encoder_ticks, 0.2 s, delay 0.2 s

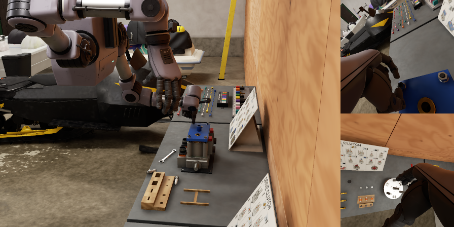R joints 1 118 97 -71 82 -137, 376 -456 1452, -40 23 -89, 71 -54 -46, 96, tips 15 -12 123, 26 105 124, 5 106 125, -16 106 122, -40 102 103. L joints 0 26 82 -9 -94 107, 353 561 987, 0 0 -100, 34 -94 0, 10, tips 15 -29 109, 22 -64 110, 5 -43 74, -11 -40 66, -27 -38 59. Torso joints 698. Base. Camera 575 -1444 1753, -16 93 -33, 99 16 -2
2056,3394,3154,1245,2981,485,96,15,-12,123,26,105,124,5,106,125,-16,106,122,-40,102,103,2051,2344,2978,1943,979,3271,10,15,-29,109,22,-64,110,5,-43,74,-11,-40,66,-27,-38,59,698,0,0,2048

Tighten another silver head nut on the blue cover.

2056,3394,3154,1245,2981,485,96,15,-12,123,26,105,124,5,106,125,-16,106,122,-40,102,103,2082,2331,2930,1942,960,3321,7,15,-32,109,22,-60,110,5,-43,74,-11,-40,66,-27,-38,59,698,0,0,2048
